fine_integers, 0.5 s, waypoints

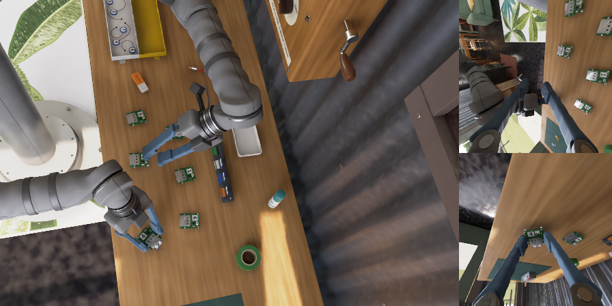R 677 -50 32, 42 1 -91, -2 100 0, 38. L 584 77 187, -40 -59 -70, 56 45 -70, 30. Camera 842 -194 1165, -13 37 -92, 77 63 14
67747,-4985,3210,-209,27088,112,3802,58375,7697,18688,-10928,-25452,11435,3000

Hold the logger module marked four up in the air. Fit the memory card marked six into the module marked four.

67781,-5044,1840,-36,27213,47,5414,58350,7678,18670,-10927,-25435,11455,3000
